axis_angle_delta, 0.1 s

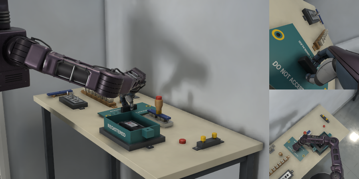R 534 -147 31, 30 6 -95, 2 100 7, 24, tips 13 22 104, 20 58 105, 5 58 105, -8 34 54, -18 33 49. Base. Camera -501 -1494 585, 60 75 -27, 78 -62 -1

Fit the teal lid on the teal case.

position: 0.0 0.0 0.0; gripper: 2.9; thumb: 0.0 -0.3 0.0; index: 0.0 0.1 0.0; middle: 0.0 0.3 0.0; ring: 0.0 0.0 0.2; little: 0.0 0.0 0.1
